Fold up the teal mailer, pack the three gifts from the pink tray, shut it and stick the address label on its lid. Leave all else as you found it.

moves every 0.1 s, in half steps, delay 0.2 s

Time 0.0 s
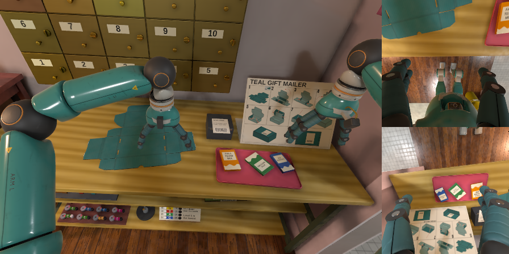C541 R592591347500600499400501510126t500425646i512574647m488574647e603562280 L483605351500600500600500491126t500575645i512426647m488426647e414567331

hold
R500496500 L500496500
R501488498e497486497 L501488498e502502507
R500476497e495472493 L500476497e503498508
R498464499e494462495 L498466499e505488507
R498458499e491456495 L500458500e506478502
R500450500e488450495 L500450500502500501500e509472502
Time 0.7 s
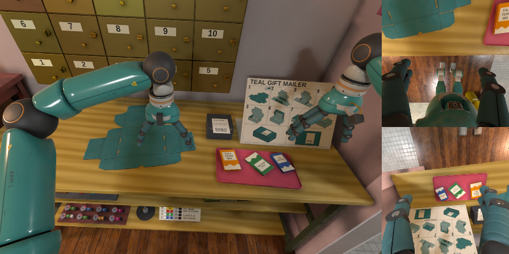C541 R592587347500600499400501510126t500425646i512574647m488574647e603559279 L483601351500600500600500491126t500575645i512426647m488426647e415567332

R500446500e486450498 L501446498e510468501
R500448500501500498500e487450497 L500448500e507466498
R500454500e491454495 L500456500e504466498
R500458500e493456496 L500458500e503466497
R500458500e491456498 L500458500e503464497
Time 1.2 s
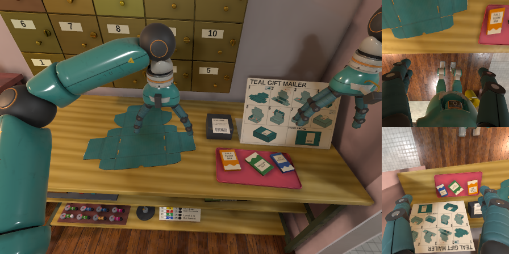C541 R592573347501600500400501510126t500425646i512574647m488574647e599546279 L483587351500600500600501491126t500575645i512426647m488426647e417559332

R500458500e491456498 L500456500501500498500e504464495
R500456500502500501500e491456498 L500456500e504464495
R500458500e493458496 L500458500e504464495
R500458500e491458498 L500460500e504464495
R500462500e494458498 L501462498e504462495
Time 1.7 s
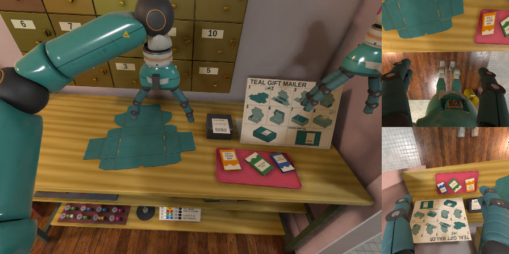C541 R592561347500600500400500510126t500425646i512574647m488574647e597534278 L483575351500600501600500491126t500575645i512426647m488426647e418549331

R500458500e493456496 L500458500e504460493
R500456500e493456499 L500454500e504458493
R498454499e496460502 L500454500e505458491
R500456500e502468504 L500458500e503458490
R500460500e503476508 L500460500e503458490
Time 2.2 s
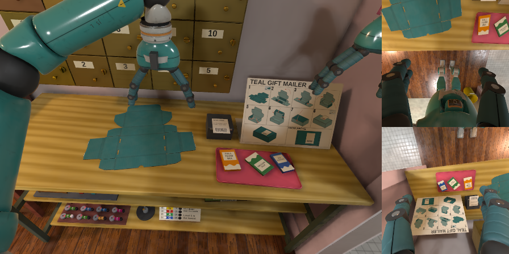C541 R592549347500600501400500510126t500425646i512574647m488574647e594522278 L483563351500600501600500491126t500575645i512426647m488426647e419538330

R502466501e508488512 L500466500e505462488
R502476501e511494512 L500478503e503468490
R501480498e508488499 L500488503499500502500e502480491
R500488497e502490494 L499500504
R498496499e500500500 L500504503
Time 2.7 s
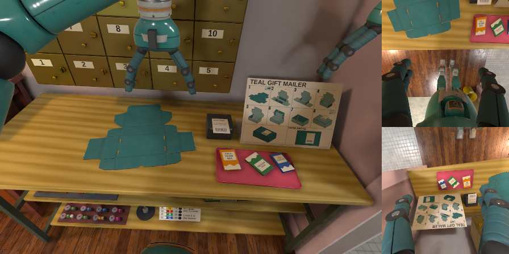C541 R592540347500600500400500510126t500425646i512574647m488574647e596516280 L483554351500600501600500491126t500575645i512426647m488426647e420528327

Re500506500
hold
hold
hold
B501503500
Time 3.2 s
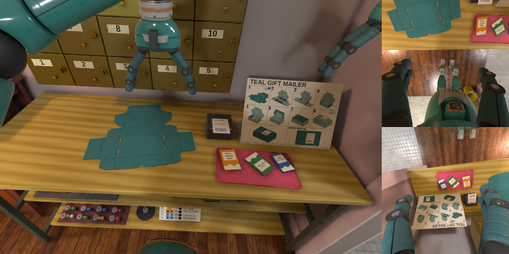C541 R592539346500600500400500510126t500425646i512574647m488574647e596515280 L484555352500600500600500491126t500575645i512426647m488426647e420527327

L500500500 B502508501
R497498500501500498500 B503513503
R494496500 B504519504
B505524504
L497498500 B506528504
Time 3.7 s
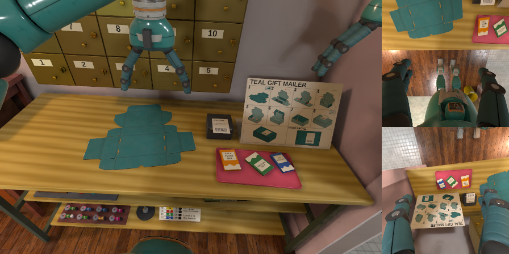C541 R588539348501600501400501509126t500425646i512574647m488574647e593515281 L479555353499600500600501491126t500575645i512426647m488426647e417527328

B507531505
B508533506
B509535506
B509536506
B508535506
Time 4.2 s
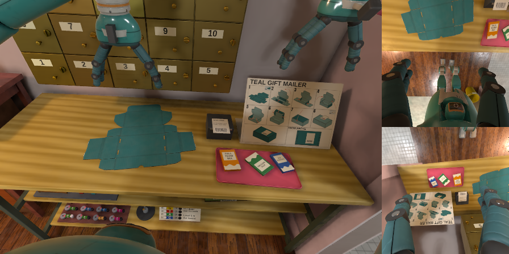C541 R569539355501600501400501507126t500425646i512574647m488574647e577515288 L461555358500600500600500493126t500575645i512426647m488426647e400527331

B507534506
B507533505
B507531505
B507527504
B506522504
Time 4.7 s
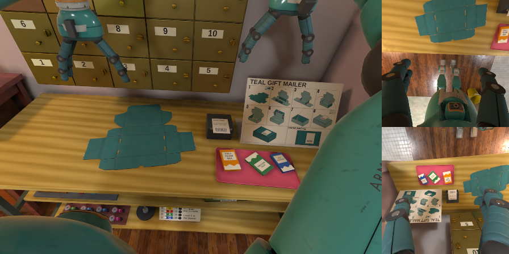C541 R548539363501600501400501505126t500425646i512574647m488574647e557515296 L439555363500600500600500495126t500575645i512426647m488426647e379527335

B504517503
B502512502
B501507501
hold
hold
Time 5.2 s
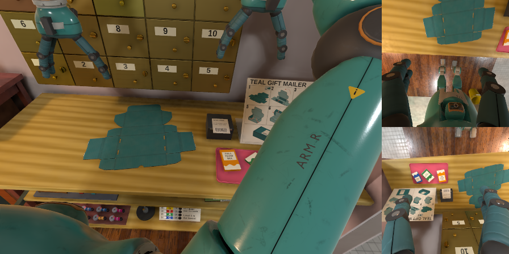C541 R536539367501600501400501504126t500425646i512574647m488574647e545515300 L428555366500600500600500496126t500575645i512426647m488426647e367527338

hold
hold
hold
hold
hold
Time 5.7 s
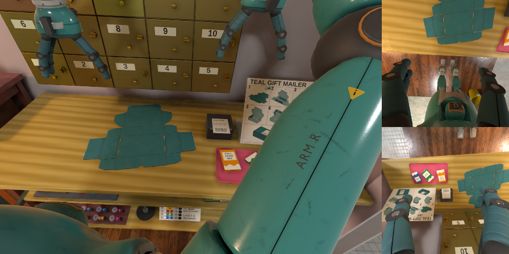C541 R537539367501600501400501504126t500425646i512574647m488574647e545515301 L428555366500600500600500497126t500575645i512426647m488426647e366527338

hold
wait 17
R500498500502500501500
R497496500504500501500
R497494500506498502500
R497492500507498504500
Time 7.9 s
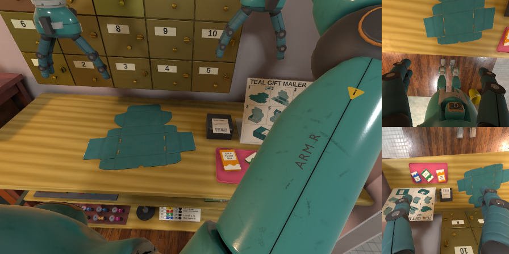C541 R536539367500600502400500504126t500425646i512574647m488574647e545515300 L428555366500600500600500497126t500575645i512426647m488426647e366527338

R494492500509500505500e508490481
R492490501510498506500e510488477
R490486499513498509500e515492476
R489486498515498510500e519494472
R487488497515498513500e520494470
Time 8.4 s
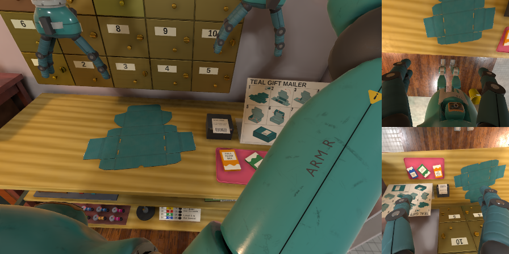C541 R534536367496599510400496502126t500425646i512574647m488574647e547513297 L428554366500600500600500497126t500575645i512426647m488426647e366527338

R485486495517498514500e522494469
R481486494517498517500e523496464
R478486492517498520500e526500464
R474488491517498523500e528502461 L500500500
R471488488518498526500e531506461
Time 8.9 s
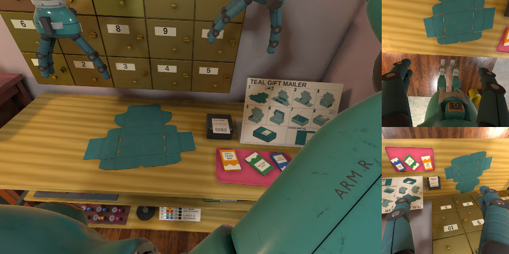C541 R530533367482595525402482499126t500425646i512574647m488574647e553512288 L428555366500600500600500497126t500575645i512426647m488426647e366527338

R468488485516498527500e531510458
R466492487515498531500e532516459
R466492487517498536500e535522459
R471494488516500537500e537528460
R478496495517502536500e537536463
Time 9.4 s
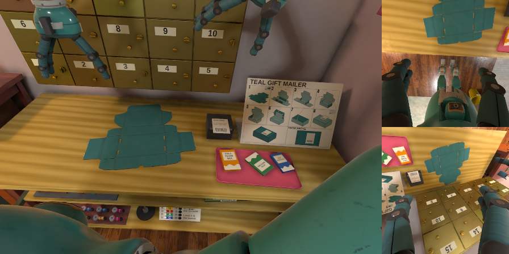C541 R520529364459582539410458493126t500425646i512574647m488574647e561514277 L428555366500600500600500497126t500575645i512426647m488426647e366527338

R489500504521504534500e539546467
R504508514526506531500e539556473
R521514531532508525500e539566479
R535522546538510517500
R544532559544512506500e535582499
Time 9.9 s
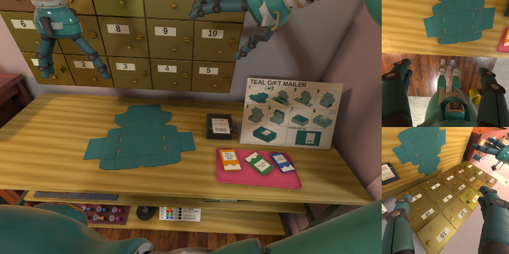C541 R517529365438556556426434484126t500425646i512574647m488574647e571525268 L428555366500600500600500496126t500575645i512426647m488426647e366528338

R542538568549512498500e529588509
R528540572553510490500e520588523
R513544574554510486500e513594537
R485532569558506484500e503592545 Le500498500
R458522561560502483500e494582553
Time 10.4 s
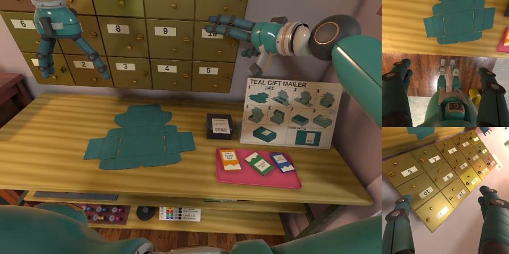C541 R527538383444524579424446463126t500425646i512574647m488574647e579547269 L428555366500600500600501497126t500575645i512426647m488426647e366527338

R440512551557502486500e486572559 Le500502500
R428492538554500489500e479554561
R431500531546498492500e477546557
R438484523544496495500e477530551
R446486517535496499500e478520547
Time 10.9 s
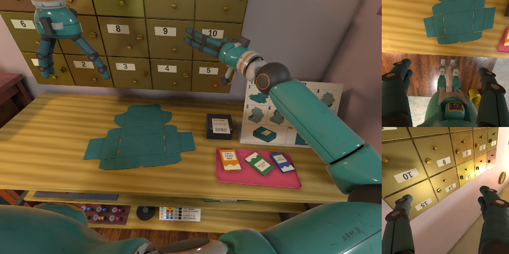C541 R512541398446488583419482444126t500425646i512574647m488574647e577569284 L428555366499600500600501497126t500575645i512426647m488426647e366527338

R451490514528494501500e479514540
R458492512524490500500e481506534
R459500507520486498500e483502533
R459506505515484495500e484500528
R459512502512482492500e486496525
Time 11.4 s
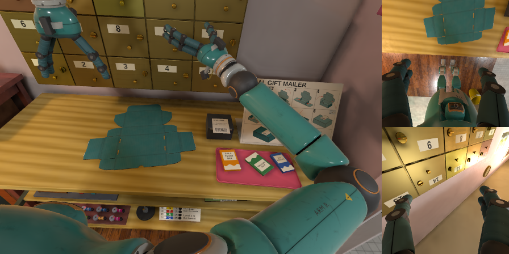C541 R498537402440465572423500436126t500425646i512574647m488574647e571574296 L428555366500600500600500497126t500575645i512426647m488426647e366527337

R457518498509480489500e486494525
R456532496505478485500e486494522
R451538495502476483500e486492522
R451548492498476480500e485490524
R453560494494476476500e486492522
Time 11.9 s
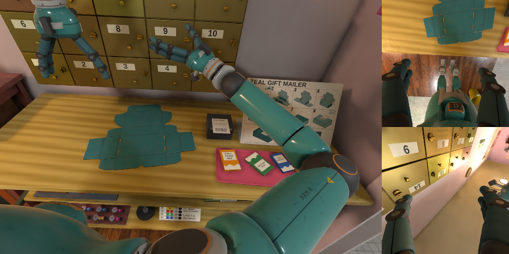C541 R486542401424466556437513423126t500425646i512574647m488574647e567573303 L428554366500600500600500497126t500575645i512426647m488426647e366527338

R457562492492476472500e486488522
R460572492489478470500e486490520
R467576493486482467500e486488520
R474580493485484466500e487486518
R481586494482484466500e486488520
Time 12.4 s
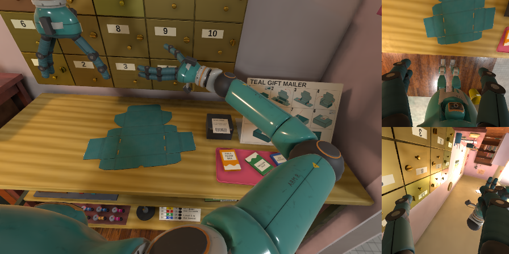C541 R474560398408489539460520411126t500425646i512574647m488574647e563571310 L428554366500600500600500497126t500575645i512426647m488426647e366527338

R487584494482486463500e484488518
R491584492480490462500e484486518
R495582490481490460500e484486518
R496584489481490460500e482488521
R500578487481492460500e482486521
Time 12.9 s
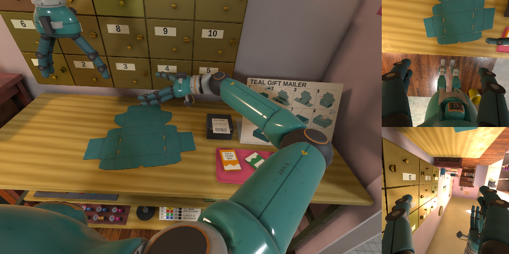C541 R470584396407527525477513404126t500425646i512574647m488574647e559568315 L428554366500600500600500497126t500575645i512426647m488426647e366527337

R505572485484492460500e482484518
R504568483484492460500e480484517
R506560481487492460500e477484520
R510556482488492461500e477484520
R511550484489492464500e477484520
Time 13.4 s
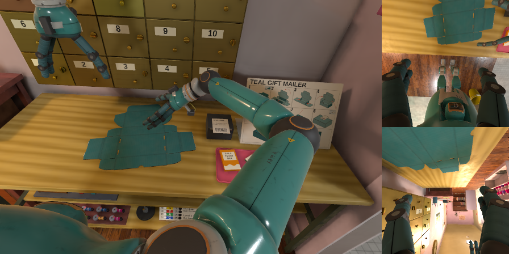C541 R471606391422562511489504401126t500425646i512574647m488574647e554565320 L428554366500600500600500497126t500575645i512426647m488426647e366527337

R513542485490494465500e479486519
R515536486493494468500
R513528488495494469500
R513522490495496472500
R512518492495496478500
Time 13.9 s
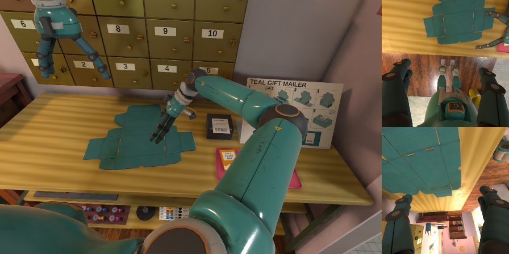C541 R475618387446584500496498400126t500425646i512574647m488574647e548561325 L428555366500600500600500497126t500575645i512426647m488426647e366527338

R512514495497498482500
R511510496499498486500
R507506498499498492500
hold
R500500500
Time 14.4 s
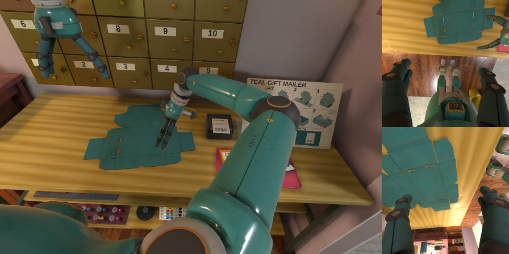C541 R478623385462592497498495400126t500425646i512574647m488574647e544558327 L428555366500600500600500497126t500575645i512426647m488426647e366527337

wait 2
R500504503t500501500i500499500m500499500 L496518507498490499500t500498500i500502500m500502500e493500499
R500508506t500510500i500490500m500490500 L491538513495478496500t500490500i500510500m500510500e478500495
R499514510t500512500i500488500m500488500 L487558521495464493500t500488500i500512500m500512500e471502494
R500516513t500511499i500489499m500489499 L482570527494454492500t500489500i500511500m500511500e466518497
R500522513t500508499i500490499m500490499 L481582528492450491500t500492500i500511500m500511500e468534504
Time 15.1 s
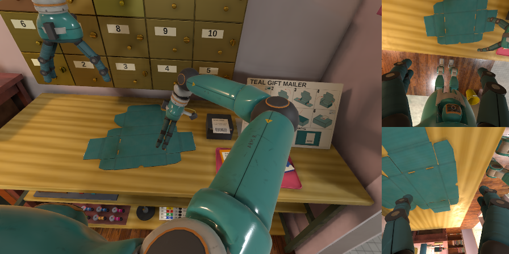C541 R479624385462593496498495400125t500428646i512571647m488571647e544559328 L427559367501600498600499504124t500572646i512430647m488430647e364527337

R501522514t500506500i500489500m500489500 L482584530492450491500t500494500i500511500m500511500e468540504
R501518514t500506500i500495500m500495500 L482580530492450491500t500495500i500504500m500504500
R501518514t500506500i500495500m500495500 L482580530492452491500t500494500i500504500m500504500
R501518514t500503500i500499500m500499500 L482580530492452491500t500497500i500500499m500500499
R500520513t500504501i500491500m500491500 L482582527492450491500t500496501i500508500m500508500
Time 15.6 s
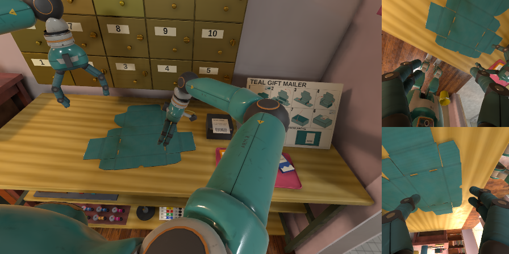C541 R479629389462592496498495400094t500442646i512553647m488553647e541562330 L423580375510599494587494549093t500558646i512447647m488447647e355536337

R501520514t500499500i500498500m500498500 L482582527494450492500t500500499i500502500m500502500
R501520514t500503500i500497500m500497500 L482580527494450492500t500499499i500502500m500502500
R500520513i500502500m500502500 L482580530492450491500t500487499i500510500m500510500
R500520513 L482582530492450491500t500498500i500499500m500499500
R500518513 L484582528494452492500
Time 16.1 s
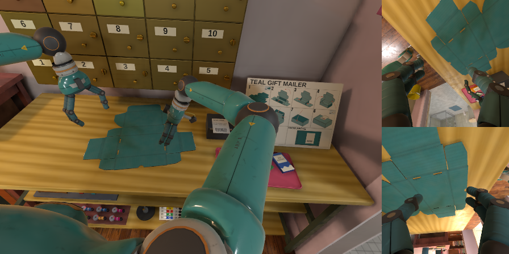C541 R479634393462593496498495400085t500446646i512548647m488548647e537565331 L418602383521597494555493583085t500554646i512451647m488451647e349547337

R501518514 L482580527494452492500
R501518514 L482580527492450491500
R501520514 L482582527492450491500
R501520514 L484582528494450492500
R500520513 L485578527494452492500
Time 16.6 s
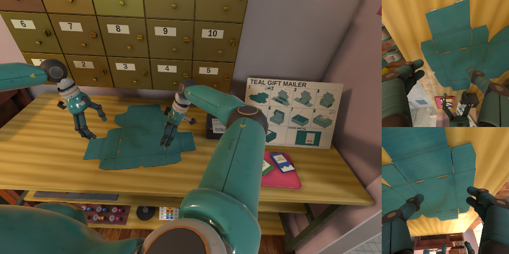C541 R479639397462593496498495400084t500449646i512550647m488550647e533569333 L414624391531595499510498599083t500551646i512450647m488450647e345559337

R499514510 L487562521495462493500
R499510507 L490544515497474495500
R500504506 L493522508500486497500
L499508502
hold
